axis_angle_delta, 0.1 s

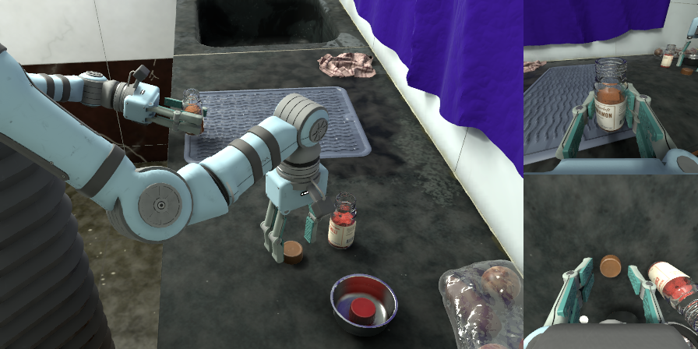R 382 -439 40, -1 0 -100, 92 -39 -1, 58. L 533 -70 61, 49 -85 -21, -87 -50 0, 41. Camera -118 -771 647, 62 49 -62, 62 -78 0

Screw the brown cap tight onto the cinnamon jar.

right position: 0.0 0.1 -1.6; rotation: -0.60 -0.80 -0.01 0.4; gripper: 5.7
left position: 0.0 0.0 0.0; rotation: -0.42 -0.71 0.56 0.1; gripper: 3.1
